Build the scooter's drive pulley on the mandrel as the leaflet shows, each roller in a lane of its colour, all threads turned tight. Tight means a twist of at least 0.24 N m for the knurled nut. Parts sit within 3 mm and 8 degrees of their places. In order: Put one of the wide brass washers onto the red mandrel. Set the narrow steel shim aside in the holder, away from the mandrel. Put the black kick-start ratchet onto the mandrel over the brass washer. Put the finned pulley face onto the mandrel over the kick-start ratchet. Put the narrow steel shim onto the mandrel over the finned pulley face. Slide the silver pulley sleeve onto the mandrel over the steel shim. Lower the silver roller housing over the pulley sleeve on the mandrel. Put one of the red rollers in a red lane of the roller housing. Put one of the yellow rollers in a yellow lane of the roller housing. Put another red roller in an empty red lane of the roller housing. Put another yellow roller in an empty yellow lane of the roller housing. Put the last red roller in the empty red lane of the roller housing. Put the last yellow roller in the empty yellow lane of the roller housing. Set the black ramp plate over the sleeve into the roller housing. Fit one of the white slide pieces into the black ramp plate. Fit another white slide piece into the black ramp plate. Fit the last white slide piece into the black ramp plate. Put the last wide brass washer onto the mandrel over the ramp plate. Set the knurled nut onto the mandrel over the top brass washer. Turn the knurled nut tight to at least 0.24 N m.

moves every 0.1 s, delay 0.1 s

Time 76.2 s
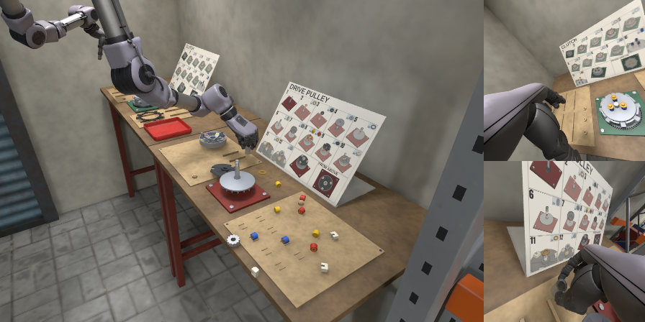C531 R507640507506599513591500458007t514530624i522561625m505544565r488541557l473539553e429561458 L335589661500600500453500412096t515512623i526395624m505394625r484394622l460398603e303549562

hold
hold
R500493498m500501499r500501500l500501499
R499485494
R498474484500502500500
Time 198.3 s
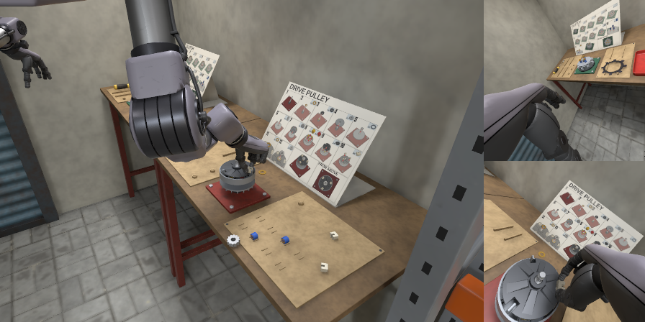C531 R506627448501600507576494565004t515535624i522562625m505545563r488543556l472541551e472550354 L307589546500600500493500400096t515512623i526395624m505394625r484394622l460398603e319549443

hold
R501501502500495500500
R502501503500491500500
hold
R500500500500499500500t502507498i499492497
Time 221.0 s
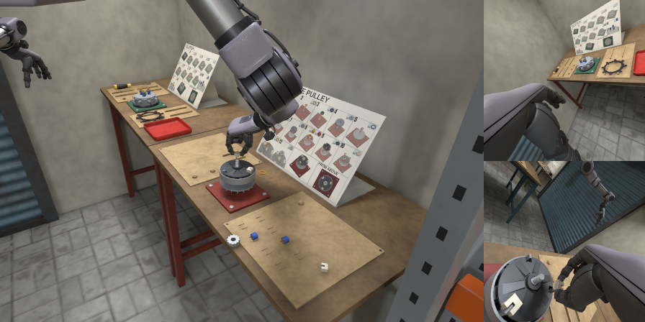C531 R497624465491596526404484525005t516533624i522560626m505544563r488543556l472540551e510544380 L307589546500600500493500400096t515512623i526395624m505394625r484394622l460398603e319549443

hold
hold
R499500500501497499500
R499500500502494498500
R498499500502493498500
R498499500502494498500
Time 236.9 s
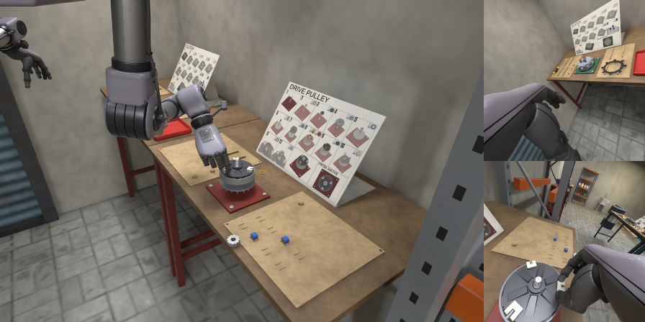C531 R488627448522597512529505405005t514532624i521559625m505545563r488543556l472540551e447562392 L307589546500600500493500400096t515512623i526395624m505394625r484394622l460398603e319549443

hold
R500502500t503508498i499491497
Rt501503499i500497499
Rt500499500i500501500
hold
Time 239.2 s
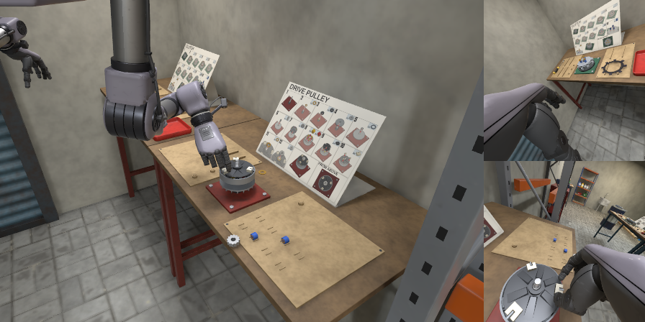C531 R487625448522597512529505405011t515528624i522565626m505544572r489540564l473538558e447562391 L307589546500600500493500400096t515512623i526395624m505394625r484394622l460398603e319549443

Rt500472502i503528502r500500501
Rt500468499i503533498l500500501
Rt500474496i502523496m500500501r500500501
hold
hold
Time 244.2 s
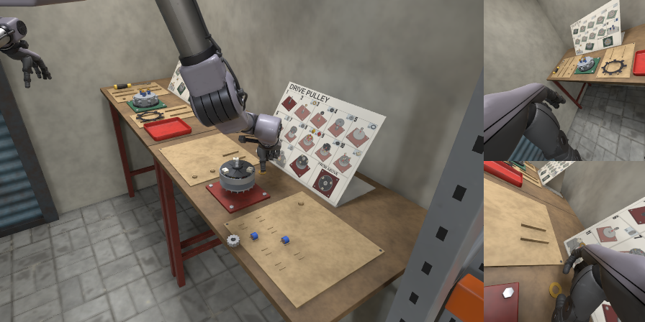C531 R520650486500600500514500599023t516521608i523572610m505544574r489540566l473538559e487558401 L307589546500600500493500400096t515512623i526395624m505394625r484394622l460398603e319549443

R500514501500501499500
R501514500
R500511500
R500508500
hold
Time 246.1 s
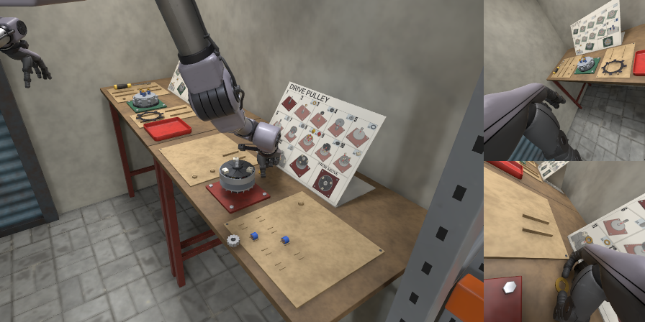C531 R521656486501600500515500599013t516526608i522563609m505544572r489540565l473538558e485558407 L307589546500600500493500400096t515512623i526395624m505394625r484394622l460398603e319549443

R499499500m500500497r500500497l500500498
R499496500
R500493500m500500497r500500497l500500498
R501491500
R500490501m500500497r500501497l500501498
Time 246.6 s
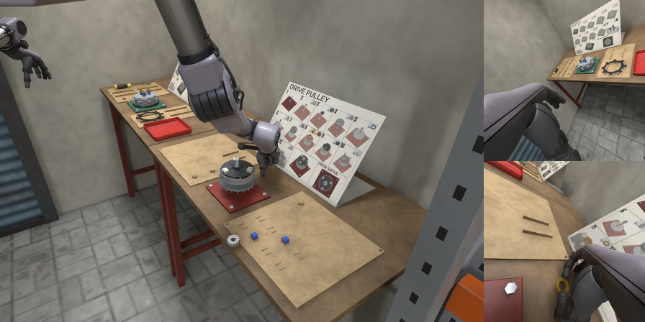C531 R520654486501600500515500599012t515526609i522563609m505544569r489540561l473538555e486558406 L307589546500600500493500400096t515512623i526395624m505394625r484394622l460398603e319549443

R500491500
R500495500m500500497l500501498
R500498500
hold
Rt502505498m500501500r500501499l500501499
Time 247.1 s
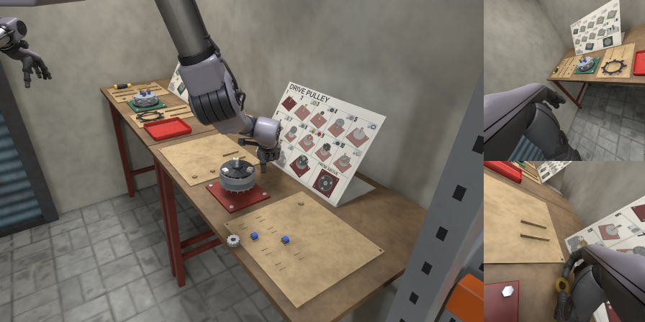C531 R520651486501600500515500599012t515526609i522563609m505544564r488541558l473539552e486558402 L307589546500600500493500400096t515512623i526395624m505394625r484394622l460398603e319549443

R500499500
R500492500
R500483500
R501470500
R501459500
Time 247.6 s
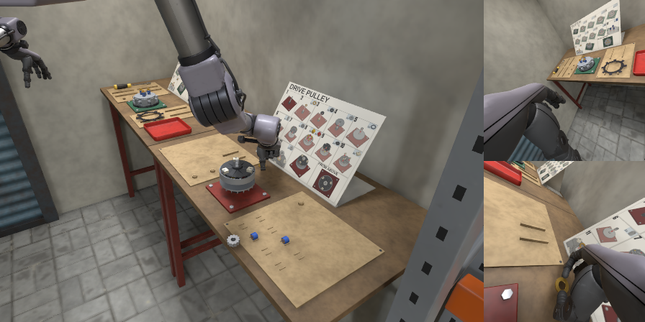C531 R520646486501600500515500599013t516526609i522563609m505545565r488542557l472540552e488558397 L307589546500600500493500400096t515512623i526395624m505394625r484394622l460398603e319549443

R500453500
R500453499
R499459499
R497467496
R488481483500505501500
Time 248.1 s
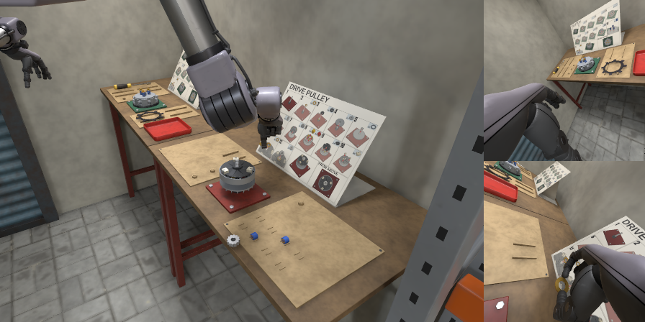C531 R520624486501600500515500599013t516526609i522563609m505545565r488542557l472540552e495554386 L307589546500600500493500400096t515512623i526395624m505394625r484394622l460398603e319549443

R479493469499512501500
R470502456499520501500
R467504453499525501500
R466505452499527501500
R468506454499525501500
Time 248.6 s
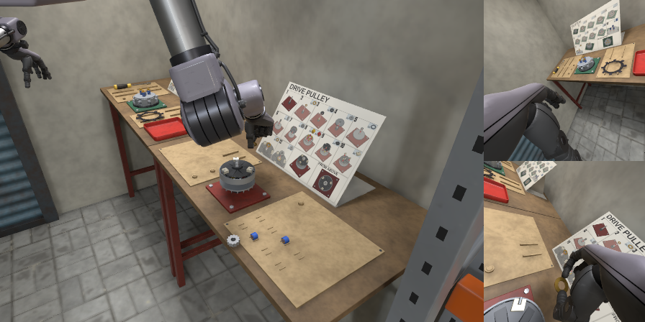C531 R507621468499600499544501590013t516526609i522563609m505545565r488542557l472540552e480555366 L307589546500600500493500400096t515512623i526395624m505394625r484394622l460398603e319549443

R476507464499517501500
R485507477499508501500
R493505490
hold
hold
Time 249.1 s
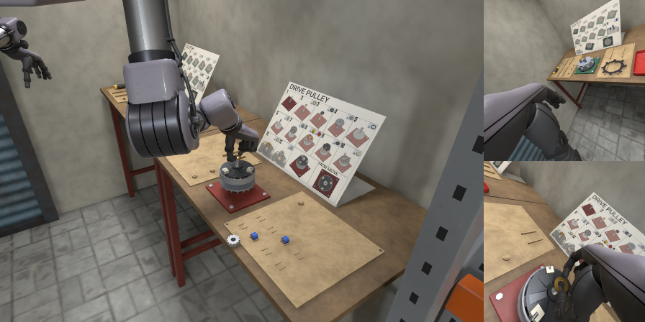C531 R498624455498600498561503579013t516526609i522563609m505545565r488542557l472540552e469554359 L307589546500600500493500400096t515512623i526395624m505394625r484394622l460398603e319549443

hold
R501501499500501501500
R502502498
R502504498
R501506500
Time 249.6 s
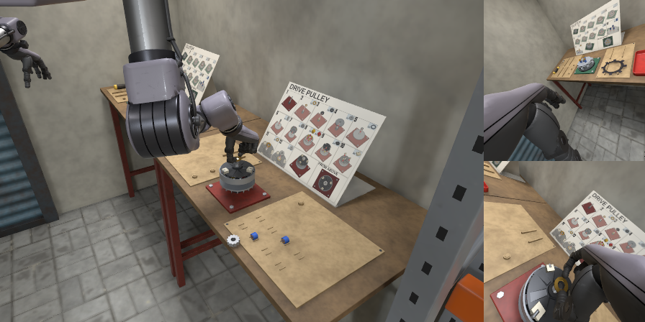C531 R498624454497600498562503578013t516526609i522563609m505545565r488542557l472540552e469554359 L307589546500600500493500400096t515512623i526395624m505394625r484394622l460398603e319549443

R500509501
R500511500
R500511499
R500509500t500504498i500497499
R500506501t500501500i500499500
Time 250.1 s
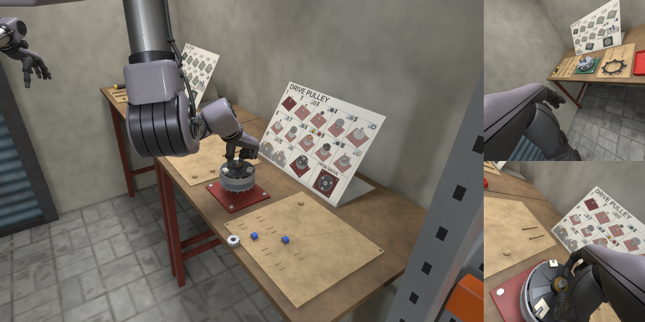C531 R499629454497600498562503578013t516526609i522563609m505545565r488542557l472540552e469554360 L307589546500600500493500400096t515512623i526395624m505394625r484394622l460398603e319549443

Rt500499500i500501500
hold
Rt500498500i500502500
Rt500498500i500502500
Rt500496500i501506500m500499504r500499504l500499503
Rt500498500m500500506r500498506l501498505
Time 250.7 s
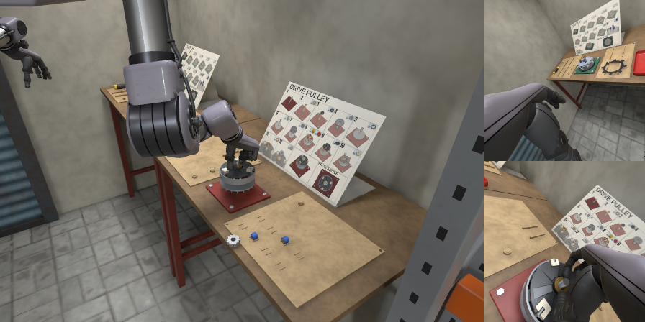C531 R499630454497600498562503578016t516524608i523565609m505545565r488542557l472540552e469555360 L307589546500600500493500400096t515512623i526395624m505394625r484394622l460398603e319549443

Rm500500506r500498506l501498506
Rm500500505r500499505
Rm500499504l500500503
Rr500500502
hold
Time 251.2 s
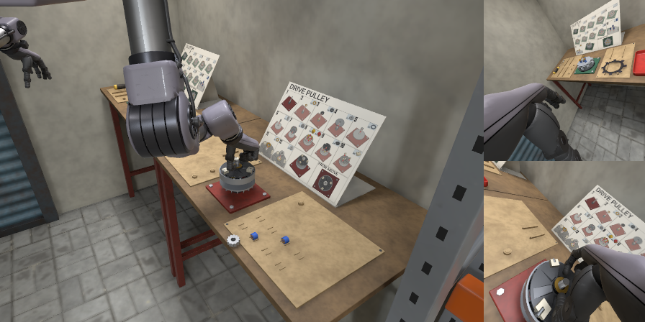C531 R499630454497600498562503578020t516522609i523570609m505544574r489540565l473538559e469555360 L307589546500600500493500400096t515512623i526395624m505394625r484394622l460398603e319549443

Rr500500501
hold
R500499500
R500493500
R500486500
R500482500
R500483500
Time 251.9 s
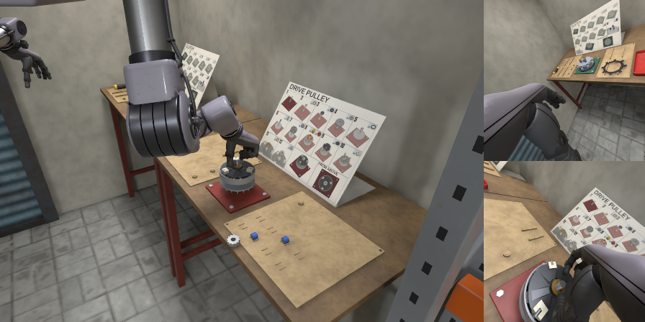C531 R499625454497600498562503578019t516522609i523570609m505543574r489540566l473538559e469554359 L307589546500600500493500400096t515512623i526395624m505394625r484394622l460398603e319549443

R500489500
hold
R500500500
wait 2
Rt499498504i500504506m500500505
Rt499489512i501515514m500502521
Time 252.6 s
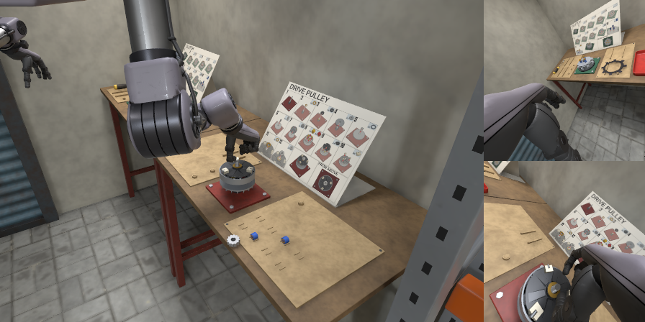C531 R499623454497600498562503578020t516522609i523570610m505543574r489540566l473538559e470553358 L307589546500600500493500400096t515512623i526395624m505394625r484394622l460398603e319549443

Rt499477515i502528515m500522542
Rt500471511i502527509m500555545
Rt500476503i502520501m500554530
Rm500542510
Rm500519500
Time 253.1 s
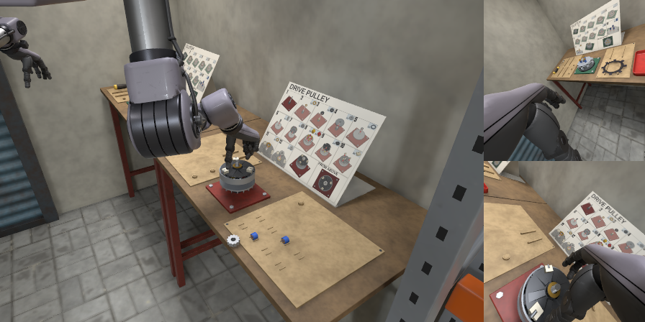C531 R499623454497600498562503578093t515491624i526603625m505594626r489540566l473538559e470553358 L307589546500600500493500400096t515512623i526395624m505394625r484394622l460398603e319549443

hold
hold
hold
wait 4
R500493500t500506502i500496501m500499500
R500486498t500510502i499492501m500496500
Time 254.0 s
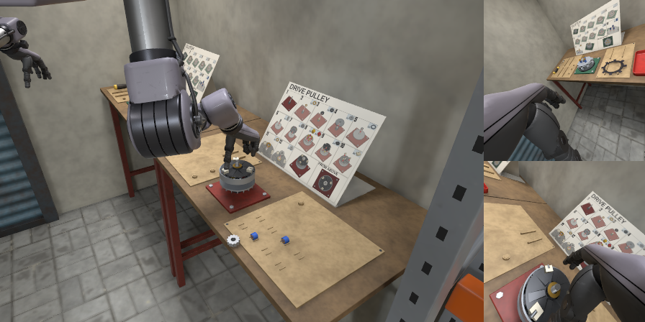C531 R499623454497600498562503578096t515488623i526605624m505606625r489540566l473538559e470553358 L307589546500600500493500400096t515512623i526395624m505394625r484394622l460398603e319549443

R499484488500496500500t500513501i499490501m500492500
R499489477500489500500t500512500i499489500m500490500
R498495465499473500500t500510500i499490500m500489500
R498500460499460499500t500509500i499489500m500489500
R498503457499453499500t500510500i499489500m500489500
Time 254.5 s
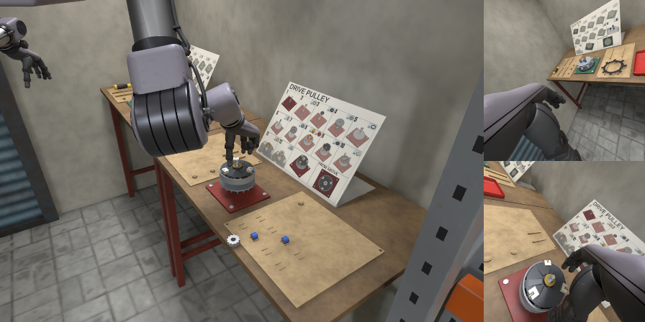C531 R498617446497600497547504588074t515504624i525591625m505596625r489540566l473538559e477546348 L307589546500600500493500400096t515512623i526395624m505394625r484394622l460398603e319549443

R497505459499451499500t500506500i499489500m500489500
R498506462499452500500t500504500i500496500m500489500
R498508463500453500500t500503500i500496500m500495500
R498509465500456500500m500495500
R498510467500457499500t500503500
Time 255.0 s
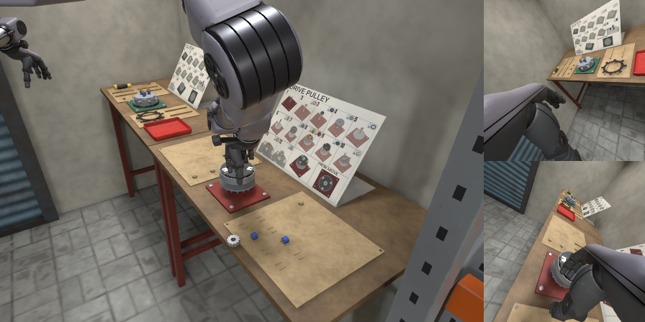C531 R496620424504600496459505591050t515514625i523578626m505580625r489540566l473538559e508520341 L308589546500600500493500400096t515512623i526395624m505394625r484394622l460398603e319549443

R498511467500456499500i500498500r500500499
R499513466499455499500t500501500i500499500r500500501
R498517465499453500500t500501500i500500499r500500501
R498521466500452500500i500501500r500500501
R498529470500459500500
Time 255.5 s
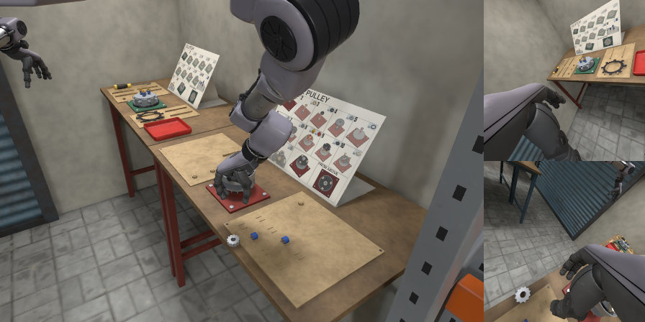C531 R495627406507600501406507535046t515516625i523576625m505577625r489540567l473538559e516518347 L307589546500600500493500400096t515512623i526395624m505394625r484394622l460398603e319549443

R499536475500469500500r500500499
R498533485499482500500
R499523494499493500500
R500512499
hold
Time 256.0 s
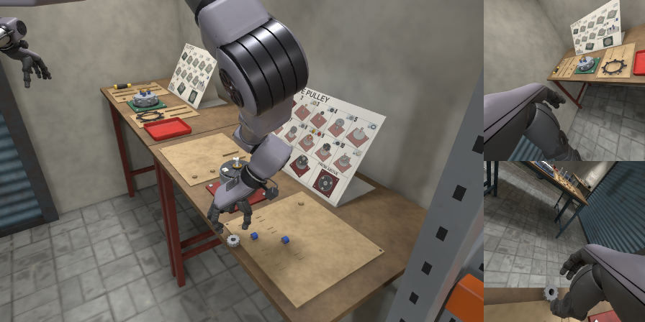C531 R494641398507600504400507497046t515516625i523577626m505577625r489540566l473538559e504531348 L307589546500600500493500400096t515512623i526395624m505394625r484394622l460398603e319549443

R500501500500500500500
hold
hold
R501508501
R501515500501500500500
R500518500
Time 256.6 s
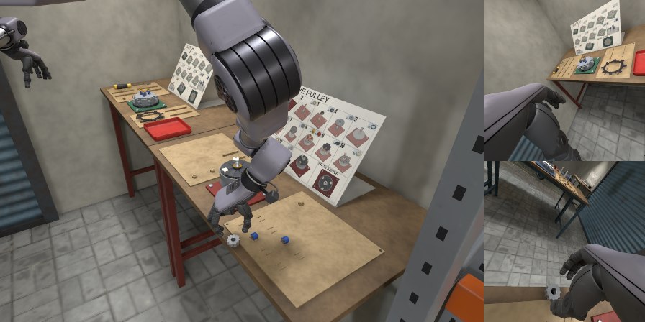C531 R495644398506600504400507497046t515516625i523577626m505577625r489540566l473538559e502534349 L307589546500600500493500400096t515512623i526395624m505394625r484394622l460398603e319549443

R500516500
R500513500
R500508500
R500504500
hold
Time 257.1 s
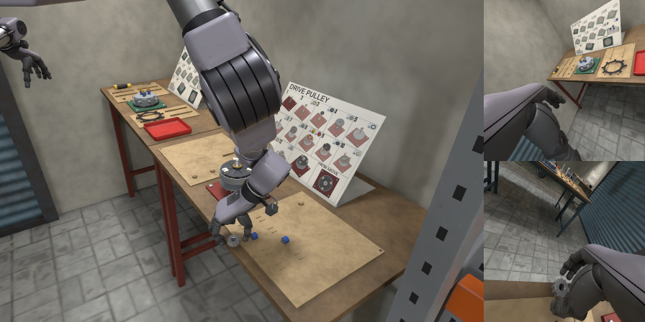C531 R494650398506600505400506497046t515516625i523577626m505577625r489540566l473538559e499538351 L307589546500600500493500400096t515512623i526395624m505394625r484394622l460398603e319549443

hold
Rt500502500i500498500m500498500
Rt500505500i500495500m500495500
Ri500495500m500495500
Rt500505500i499495500m500495500
Rt500505500i499495500m500495500
